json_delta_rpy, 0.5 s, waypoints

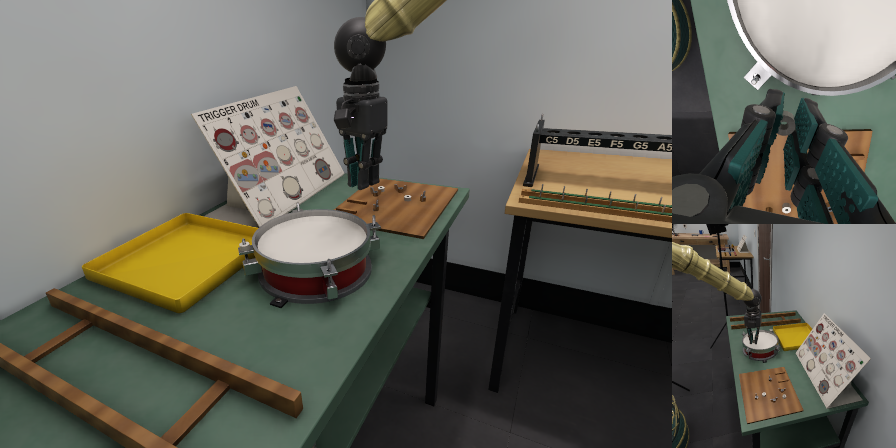R 779 -205 152, 0 0 -100, 93 -36 0, 13. Base. Camera 490 482 417, 41 -80 -44, -90 -43 -6

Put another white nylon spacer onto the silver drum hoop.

{"arm": {"position": {"x": -17.0, "y": 184.4, "z": -4.7}, "rotation": {"roll": 0.1, "pitch": 0.0, "yaw": 0.0}, "grip": 0.00}}
